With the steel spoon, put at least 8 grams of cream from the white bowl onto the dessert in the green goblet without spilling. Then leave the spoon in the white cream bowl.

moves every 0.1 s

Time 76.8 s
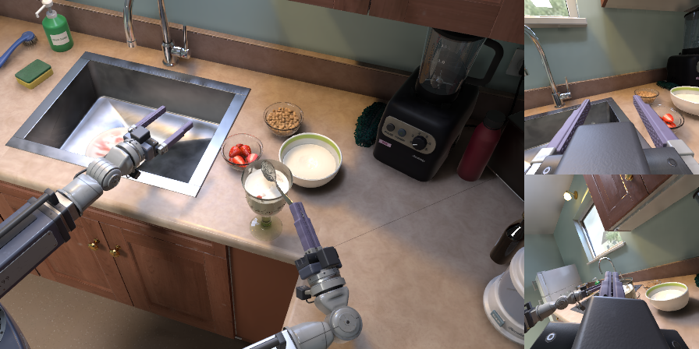C552 R517719403467470590578545543001e515737337 L447741488559505580581500441080e395737417

hold
R501499500500500502500
R502499500499500505500
R503499501497499510500
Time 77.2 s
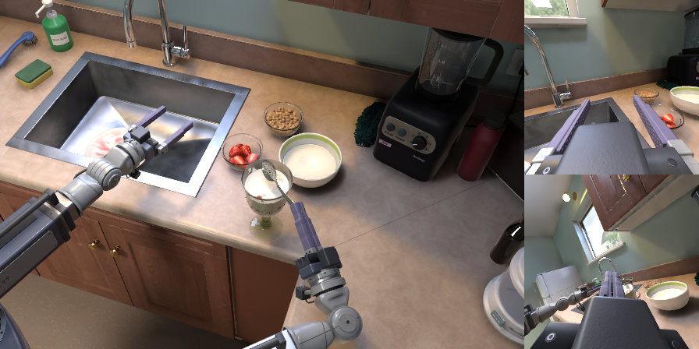C552 R517719403468470590578546543001e514737337 L447741488559505580581500441080e395737417

R504500501495498514500
R505500502494497517500
R506500502494497518500
R506501503494497519500
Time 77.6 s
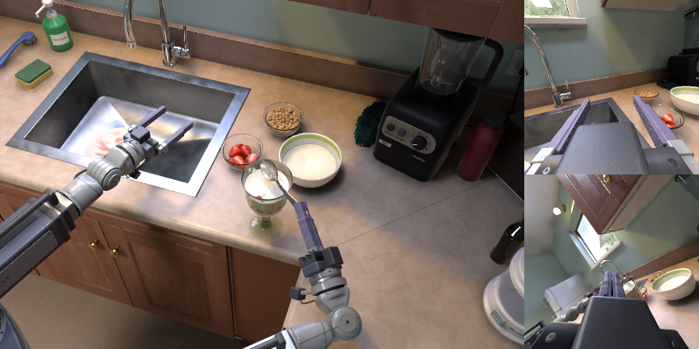C552 R519719404471471591563566541001e514737337 L447741488559505580581500441080e395737417

R506501504494497519500
R507502507494497518500
R508502509494497518500
R510503511494497518500
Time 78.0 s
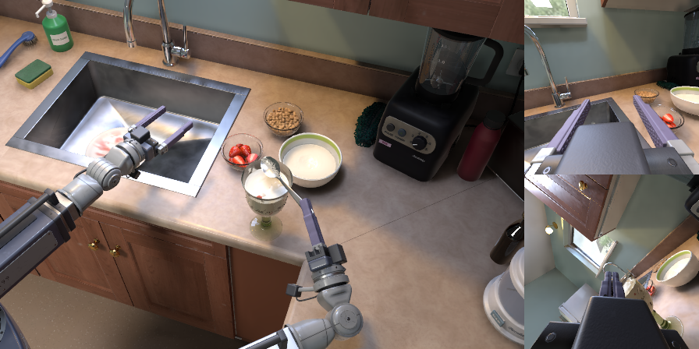C552 R522720406474472593544582537001e515737338 L447740488559505580581500441080e395737417

R511503512493497518500
R512504515493497518500
R514505518493497518500
R516505522493497518500
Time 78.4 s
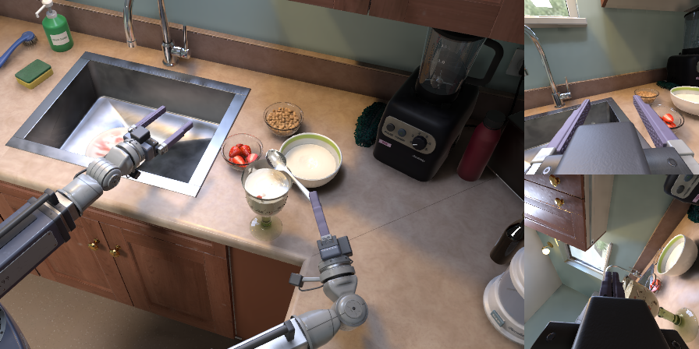C552 R527722412477475594520593529001e519737343 L447741488559505580581500441080e395737417

R518505526493497518500
R522506533493497517500
R526507539493497515500
R530510543493498508500
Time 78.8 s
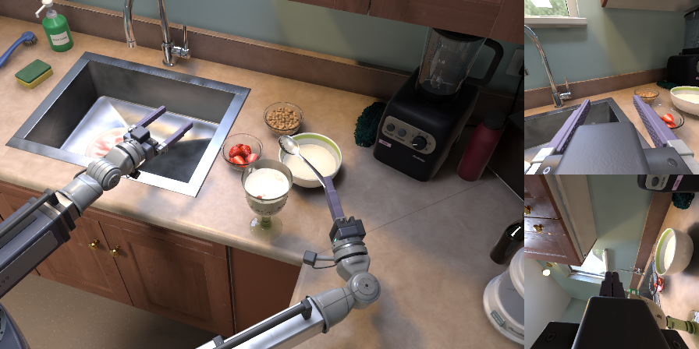C552 R536725426478480596493598519001e528737354 L447741488559505580581500441080e395737417

R530513545493499502500
R529519543492500496500
R526526540489501492500
R519533532487501489500
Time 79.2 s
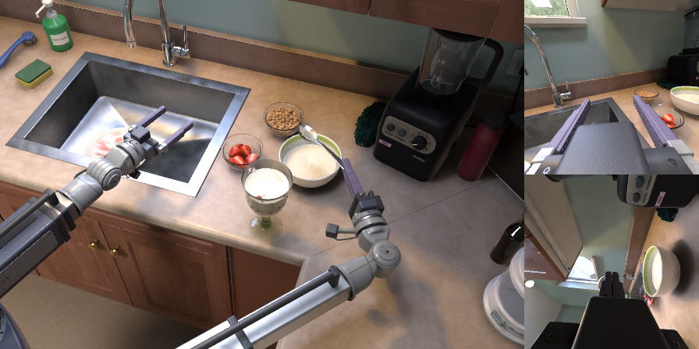C552 R548733444477493597496600506001e541737371 L447741488559505580581500441080e395737417

R512536521485500488500
R504537512485500488500
R499537507484500489500
R496534504486501490500
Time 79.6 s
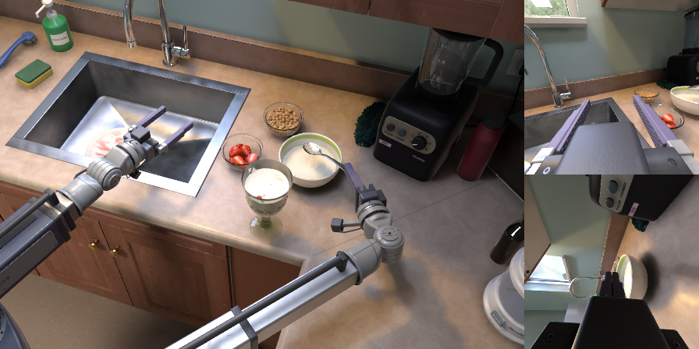C552 R551748451478517596512598485001e544737378 L447741488559505580581500441080e395737417

R497529503488501491500
R497520502491500493500
R498513501494500496500
R499506500497500498500
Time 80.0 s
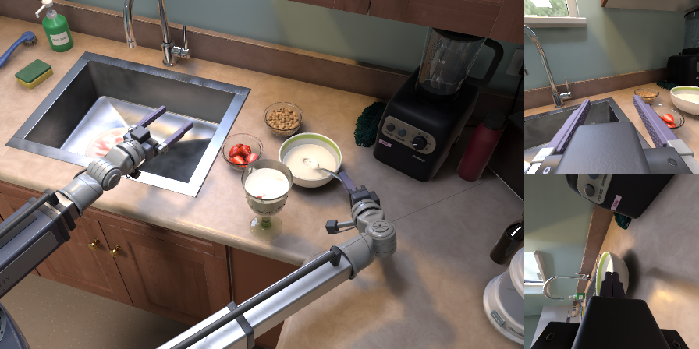C552 R550758452481532593522593472001e541737380 L447741488559505580581500441080e395737417

R499500500
R498496501502500501500
R497490503504500503500
R497484503506500505500
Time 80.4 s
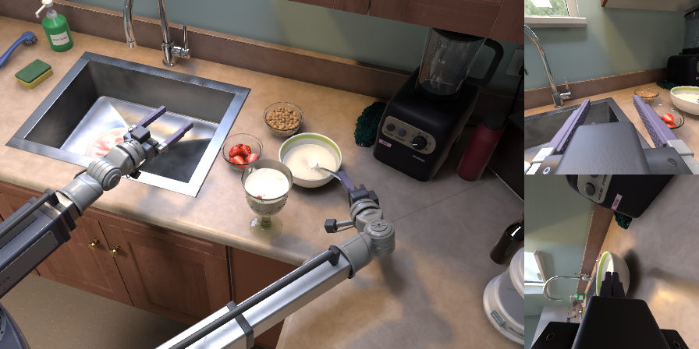C552 R550757453481531593521594473001e541737381 L447741488559505580581500441080e395737417

R497481503508499506500
R498479501508500506500
R499479500508500506500
R500479498508500506500
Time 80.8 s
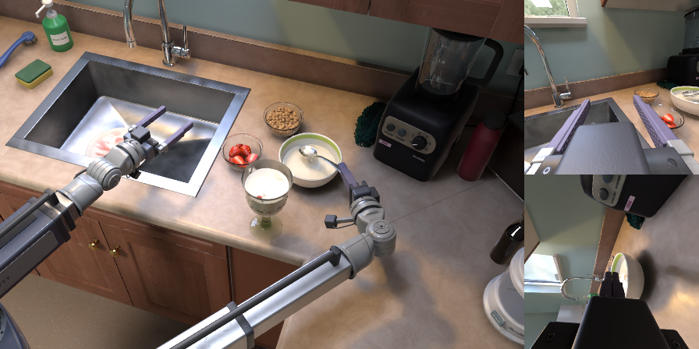C552 R549750454479520596513598482001e541737380 L447741488559505580581500441080e395737417

R501479497508500506500
R501478497509500506500
R501478498508500506500
R501480498508500506500
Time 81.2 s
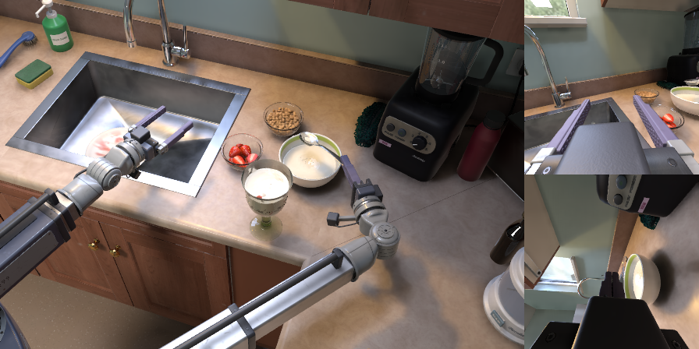C552 R549741453477506597504600495001e542737379 L447741488559505580581500441080e395737417

R501481498507500505500
R501484498506500504500
R500487499505500503500
R500491499504500502500
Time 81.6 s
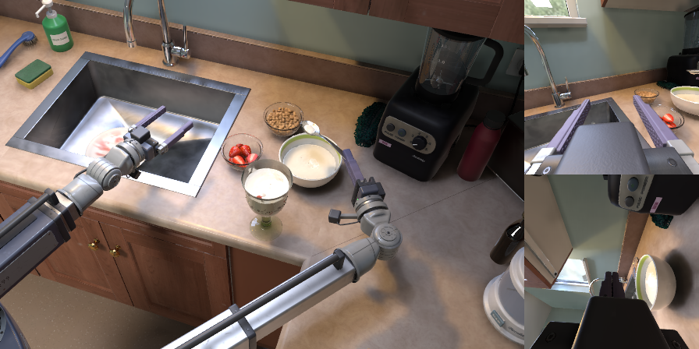C552 R550735453477497597498600503001e543737378 L447741488559505580581500441080e395737417

R500493499
R500496499501500501500
hold
hold
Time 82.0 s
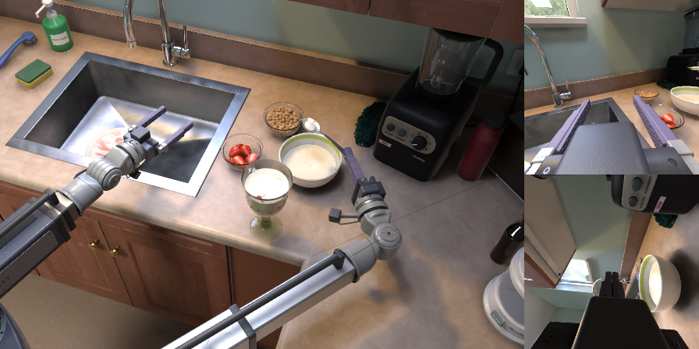C552 R550734453477495597497600505001e543737378 L447741488559505580581500441080e395737417

hold
hold
R499497499501500500500
R499496498502500501500
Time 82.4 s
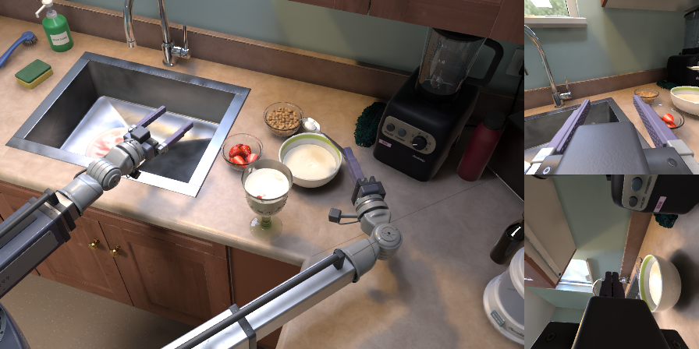C552 R550734453477494597497600505001e543737378 L447741488559505580581500441080e395737417

R497494495502500502500
R495492492503500502500
R492489486504500503500
R489488480505500503500
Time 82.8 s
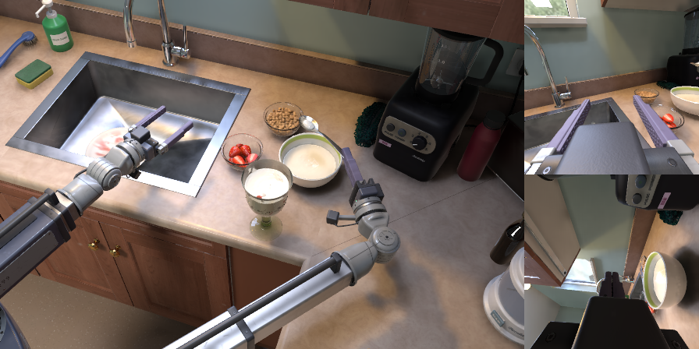C552 R548731450478490597494599508001e541737376 L447741488559505580581500441080e395737417

R485488475505500503500
R483489472504499503500
R482491470503499502500
R483493470503500502500
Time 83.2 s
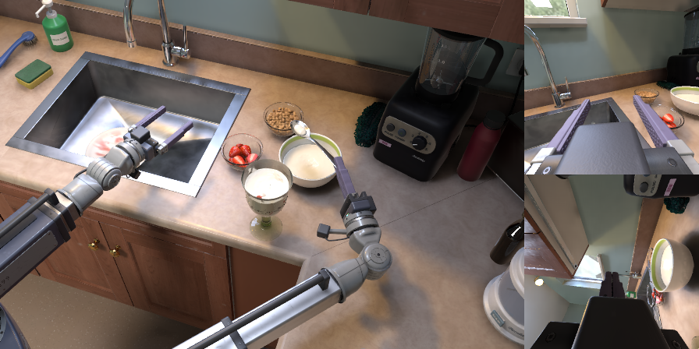C552 R542728439477484596490599514001e534737366 L447741488559505580581500441080e395737417

R483495470
R483497470
R483498469
R483499469
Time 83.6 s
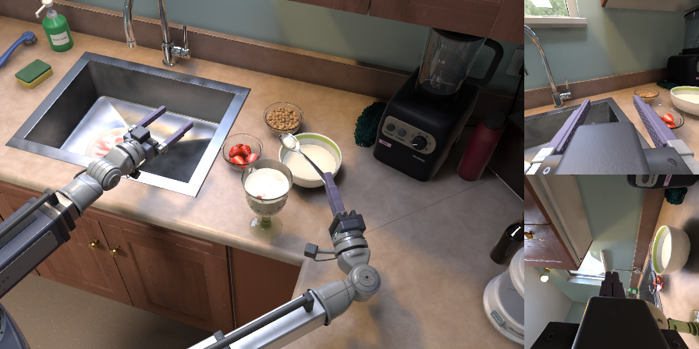C552 R535727427478483596489598515001e526737355 L447741488559505580581500441080e395737417

R483499470
R483499471
R484499472
R486499474
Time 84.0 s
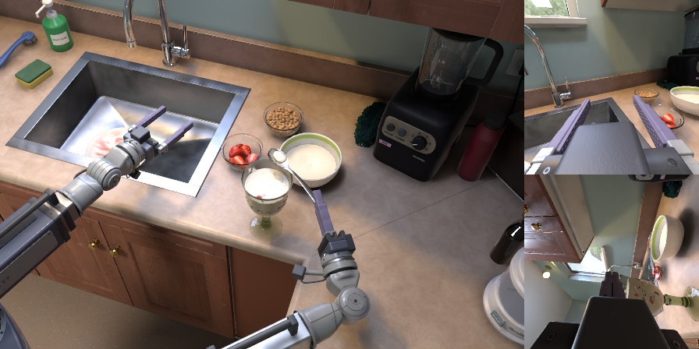C552 R528727415478483596489598515001e519737344 L447741488559505580581500441080e395737417

R487499479
R490499483
R494499488
R497499493
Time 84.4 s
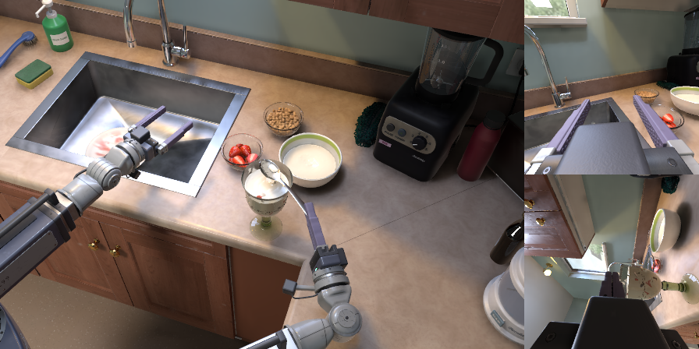C552 R524727408478483596489598515001e515737337 L447740488559505580581500441080e395737417

R498499497
hold
hold
hold
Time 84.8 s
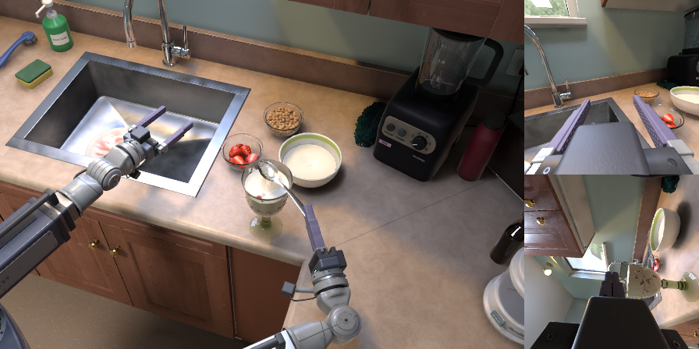C552 R523727407478483596489598515001e514737336 L447741488559505580581500441080e395737417

hold
hold
R500499500
hold
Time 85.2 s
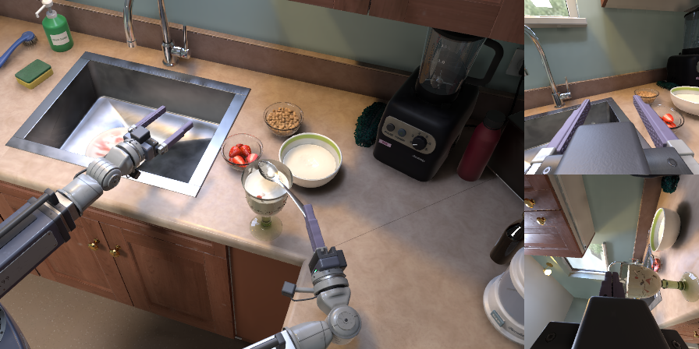C552 R523727407478483596489598515001e514737337 L447741488559505580581500441080e395737417

hold
hold
hold
hold
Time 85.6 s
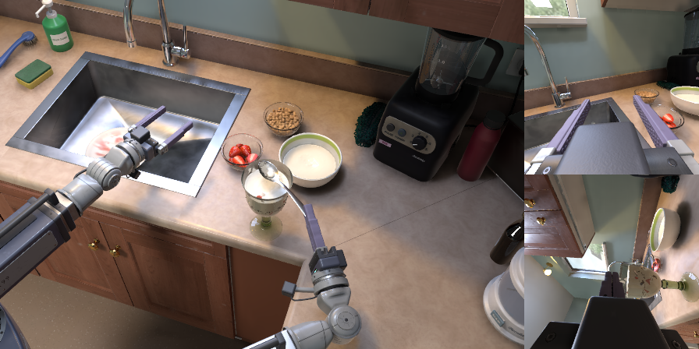C552 R523727407478483596489598515001e514737337 L447741488559505580581500441080e395737417

R500499499501500498500
R500498499502500496500
R499496499503501493500
R499495499505502489500
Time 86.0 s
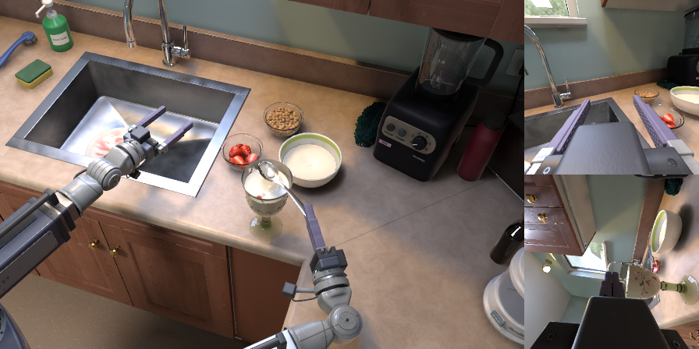C552 R523726407477482596495598517001e515737337 L447741488559505580581500441080e395737417

R498494498506502486500
R498493498507503484500
R498493497508503483500
R497493498508503483500
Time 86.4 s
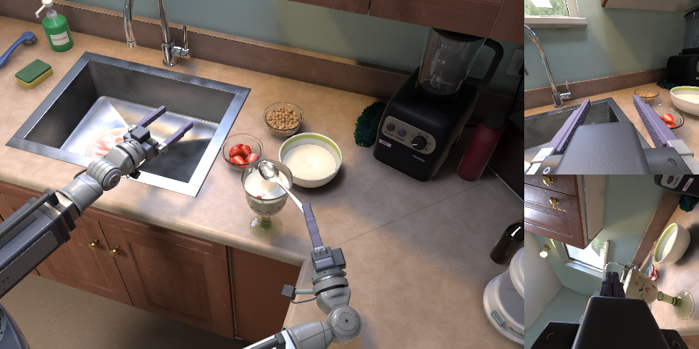C552 R523724406477479595517595525001e514737337 L447741488559505580581500441080e395737417

R497493497508502483500
R496493497508502483500
R496494497508503483500
R496494497508503483500
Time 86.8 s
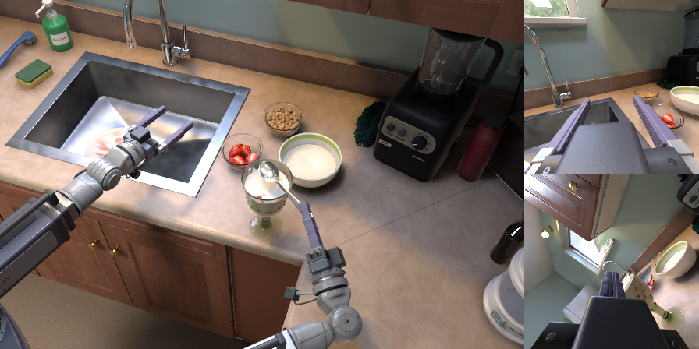C552 R521722405474475593540585534001e514737336 L447741488559505580581500441080e395737417

R496494497508503483500
R496495497508503483500
R495496497507502483500
R494496497508502483500
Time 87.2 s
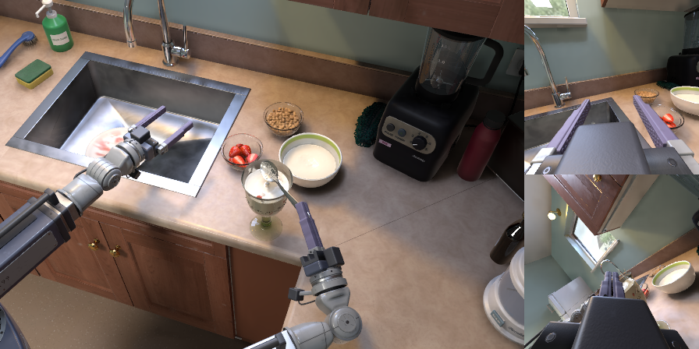C552 R520720404471473592561569540001e515737336 L447740488559505580581500441080e395737417

R494496497508503483500
R494496497508503483500
R495497498506502486500
R497498498504501490500
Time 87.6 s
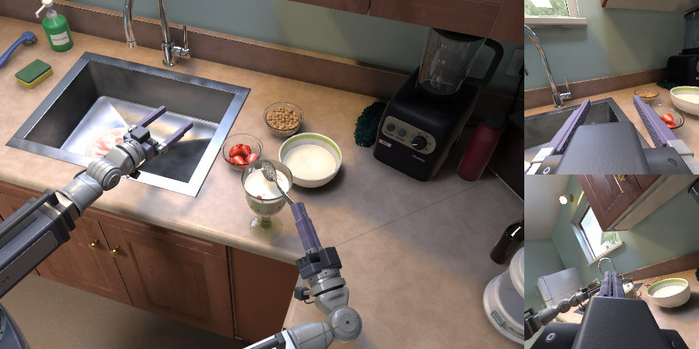C552 R517719403468471590576549543001e514737337 L447740488559505580581500441080e395737417

R498498499503501495500
hold
hold
hold
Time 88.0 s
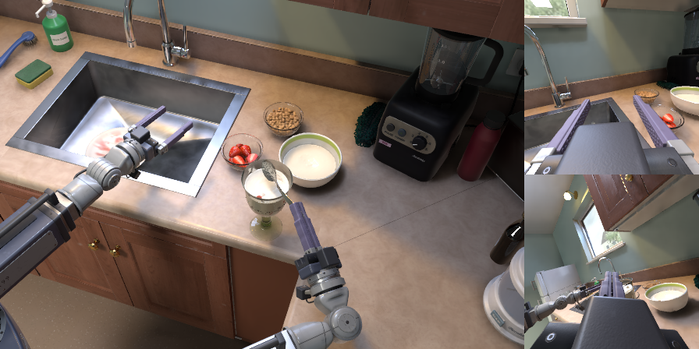C552 R517719403468470590579544543001e514737337 L447740488559505580581500441080e395737417

hold
hold
hold
hold
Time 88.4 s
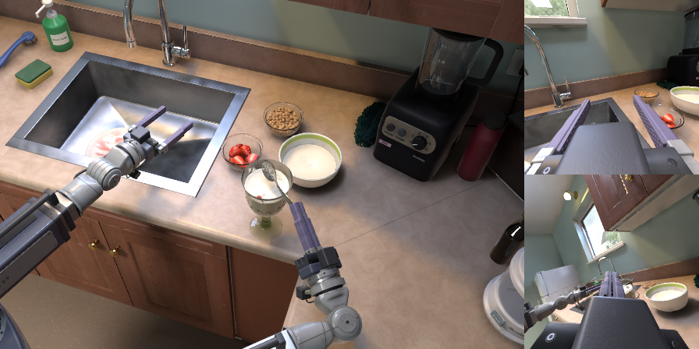C552 R517719403468470590579544543001e514737337 L447741488559505580581500441080e395737417

R501500499499499503500
R502500500498499506500
R503499501496498510500
R504499502495498515500
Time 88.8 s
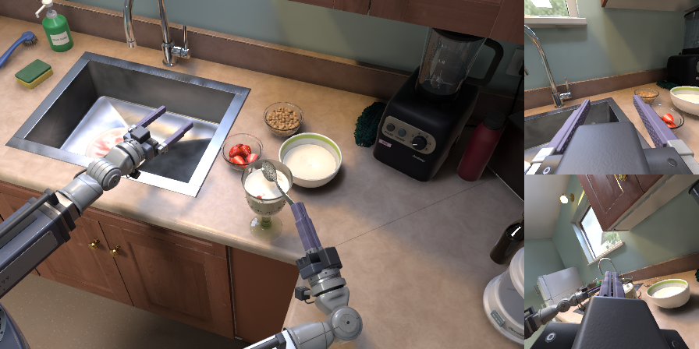C552 R518719403468471590574551543001e515737337 L447740488559505580581500441080e395737417

R505500502494497518500
R506500502494497518500
R506501503494497518500
R507502505493497519500
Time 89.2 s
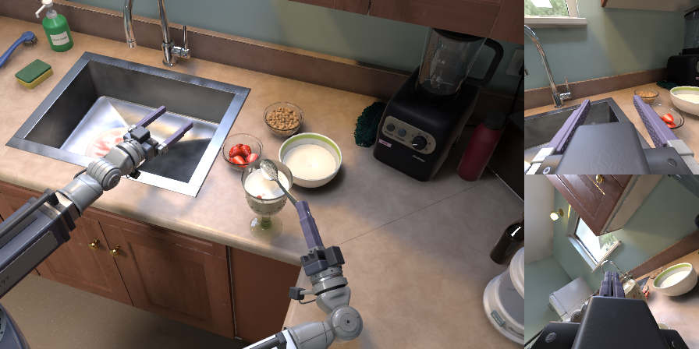C552 R520720405472472592557572540001e515737337 L447741488559505580581500441080e395737417

R507502508493497519500
R508502510493497519500
R509503512494497518500
R511503515493497519500
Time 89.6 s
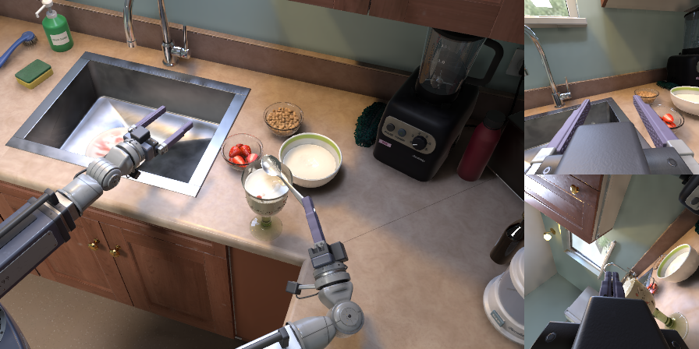C552 R523721409475474593534588534001e516737340 L447740488559505580581500441080e395737417

R512504518493497519500
R514505521493497518500
R516505525493497518500
R518506531493497518500
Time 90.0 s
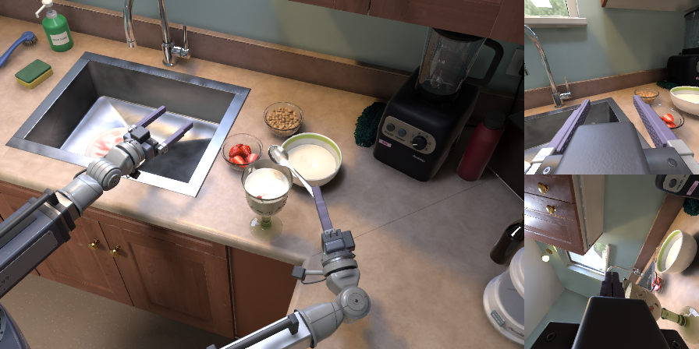C552 R529723417477477595508597525001e521737347 L447741488559505580581500441080e395737417

R521507538493497516500
R525508544493497513500
R527511548493499506500
R528516548492500499500
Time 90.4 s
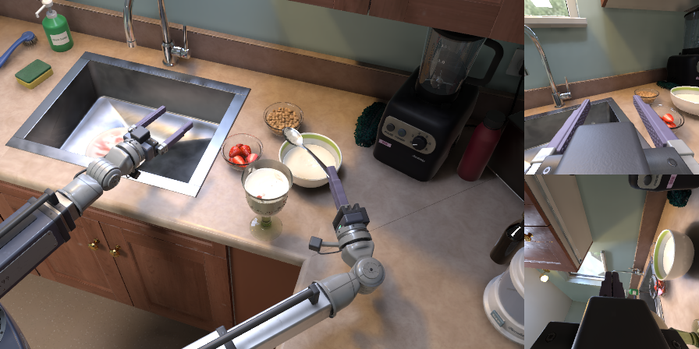C552 R539727435478483596490598515001e532737362 L447741488559505580581500441080e395737417

R525523544490500493500
R522530540488500490500
R515536530486500489500
R507538519485500488500
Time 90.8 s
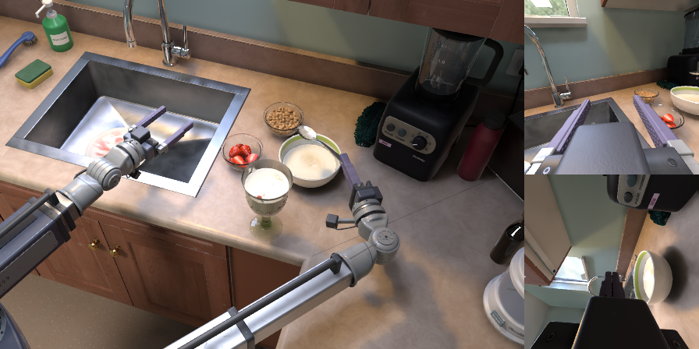C552 R548739452476502597501600498001e542737377 L447741488559505580581500441080e395737417

R501538509484501488500
R497537505485501488500
R496531503487500490500
R496525503489500492500
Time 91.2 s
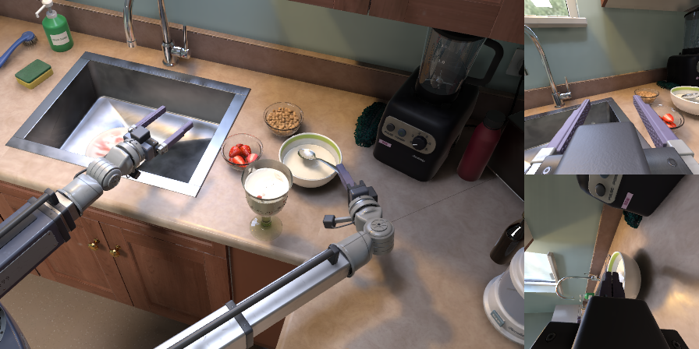C552 R548754455479526594517596478001e540737382 L447741488559505580581500441080e395737417

R498517502492500495500
R498510501496500497500
R499504500498500498500
hold
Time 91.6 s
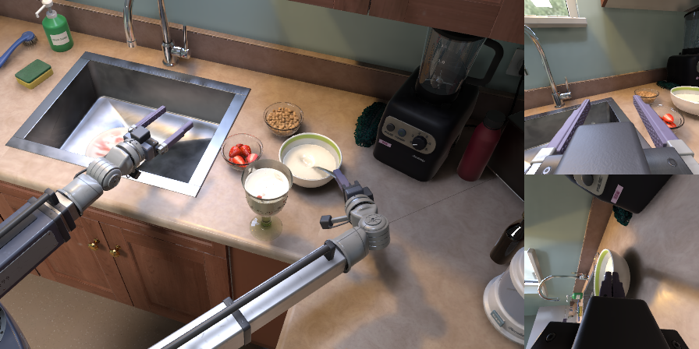C552 R547759456481534592523593470001e539737384 L447741488559505580581500441080e395737417

hold
hold
R500500500500500500535
hold
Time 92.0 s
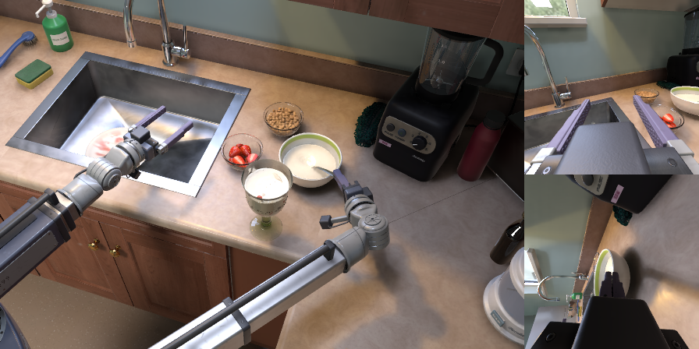C552 R547759456481534592523593470001e539737384 L447741488559505580581500441080e395737417

hold
hold
hold
hold
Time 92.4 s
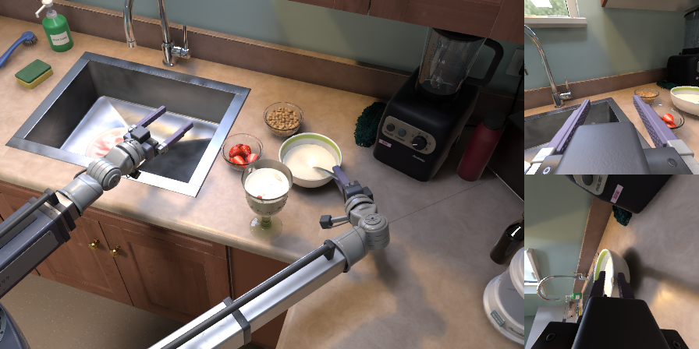C552 R547759456481535592523593470027e539737384 L447741488559505580581500441080e395737417

hold
hold
R500499498
R501498495
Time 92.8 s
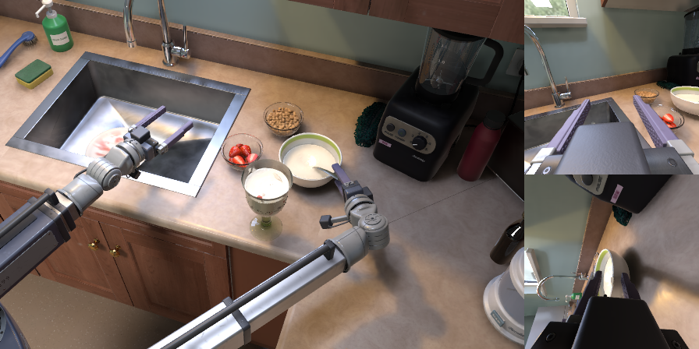C552 R547759456481535592523593470036e539737384 L447741488559505580581500441080e395737417

R502498490
R504499483
R505499476
R506499470
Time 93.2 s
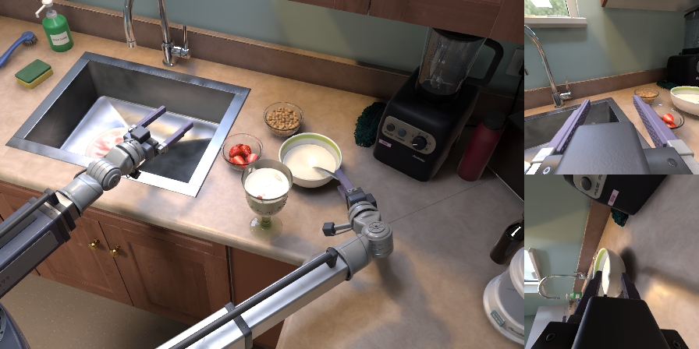C552 R549759450481534592523593470036e540737378 L447741488559505580581500441080e395737417

R506499467
R507499467
R506499469
R506499471
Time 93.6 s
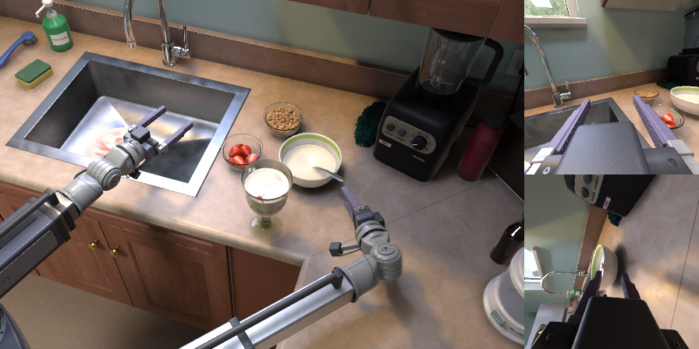C552 R552759437481534592523593470036e541737367 L447741488559505580581500441080e395737417

R504499476
R503499483
R502499491
R501499496
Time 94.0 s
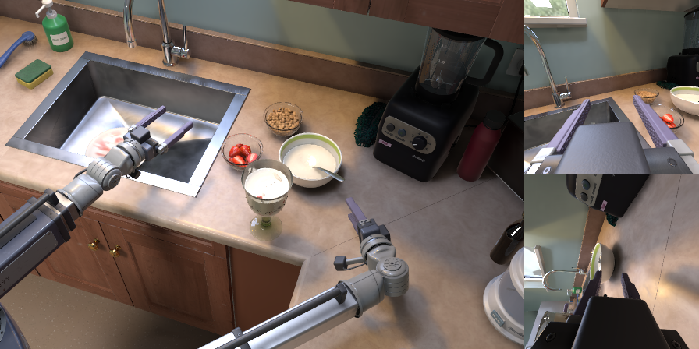C552 R553759429481534592523593470036e543737360 L447741488559505580581500441080e395737417

hold
hold
hold
hold
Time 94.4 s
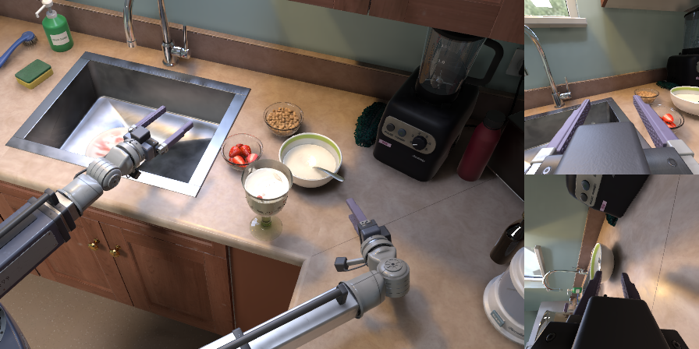C552 R553759429481534592523593470036e543737360 L447741488559505580581500441080e396737417

hold
hold
hold
hold
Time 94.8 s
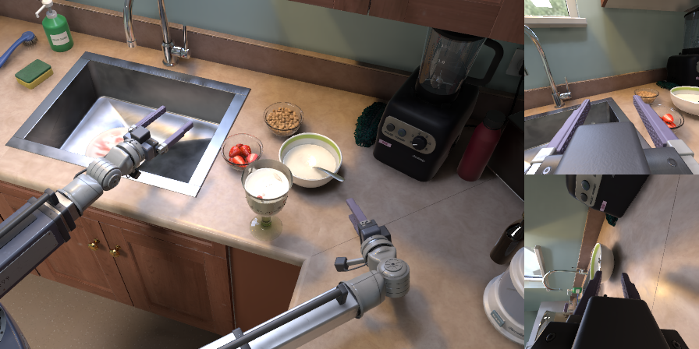C552 R553759429481534592523593470036e543737360 L447741488559505580581500441080e395737417

hold
hold
hold
hold
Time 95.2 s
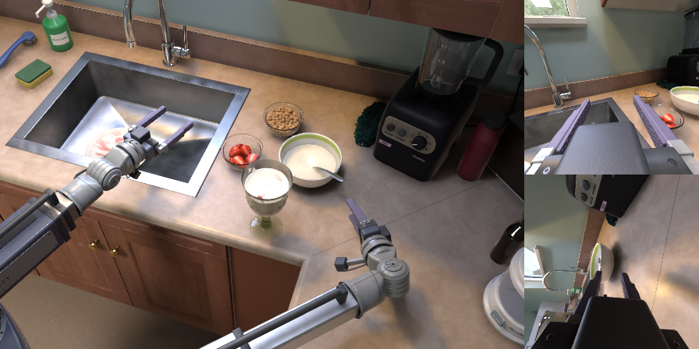C552 R553759429481534592523593470036e543737360 L447741488559505580581500441080e395737417

hold
hold
hold
hold
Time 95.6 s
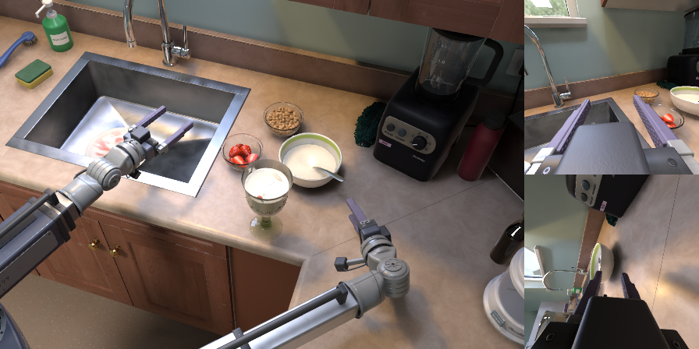C552 R553759429481534592523593470036e543737360 L447741488559505580581500441080e395737417

hold
hold
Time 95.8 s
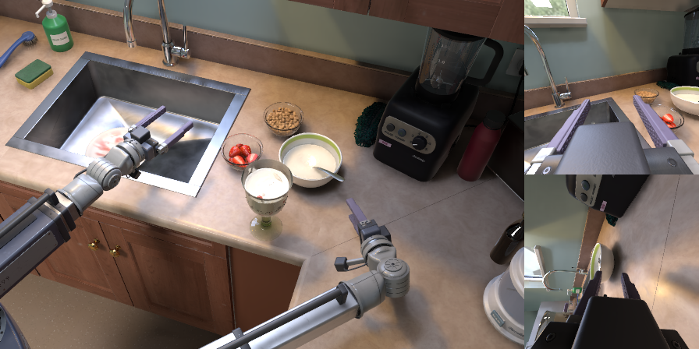C552 R553759429481534592523593470036e543737360 L447741488559505580581500441080e395737417

hold
hold
hold
hold
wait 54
done
